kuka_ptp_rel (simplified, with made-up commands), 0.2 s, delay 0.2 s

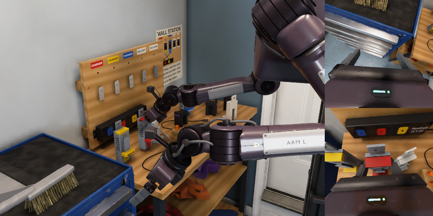R joints 5 12 -18 80 13 -44 22, 596 -235 126, 65 -14 -74, -21 -98 0, 58. L joints -42 3 22 129 -31 -42 22, 364 303 218, 65 -1 -76, 0 -100 1, 110. Torso joints 945. Base. Camera 68 941 719, 33 -87 -37, -94 -34 -3

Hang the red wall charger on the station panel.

R: PTP_REL {A1 4.26, A2 -0.62, A3 -0.37, A4 1.49, A5 1.27, A6 -6.00, A7 -1.18}
R: GRIP(47.7)
